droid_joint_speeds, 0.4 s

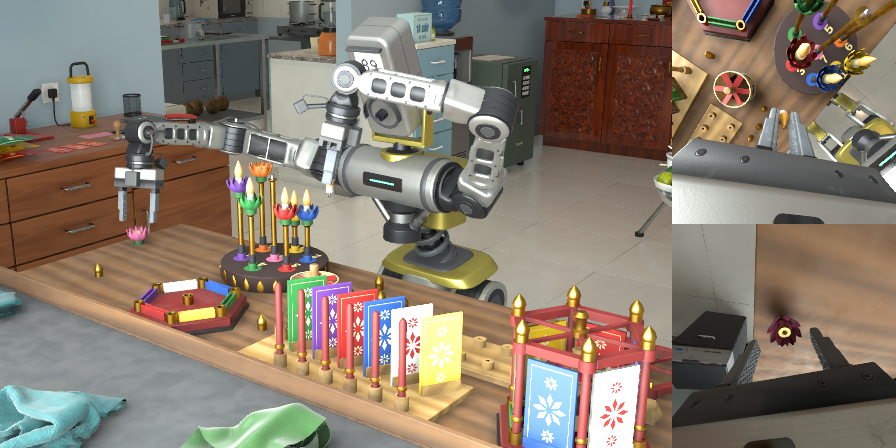R joints 124 77 -114 79 -79 89 -27, 447 -502 66, 19 10 -98, -47 88 0, 70. L joints 144 31 -105 96 -44 88 1, 373 79 248, 10 -18 -98, -88 -47 0, 15. Torso joints 223. Base. Camera 1665 1308 680, -70 -66 -29, -68 73 -1

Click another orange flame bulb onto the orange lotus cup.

[0.00, 0.00, 0.00, 0.00, 0.00, 0.00, 0.01, 0.36, 0.00, -0.69, 0.14, -0.53, 0.15, -0.01, 0.21, 1.00, 0.000, 0.000, 0.000, 0.000]
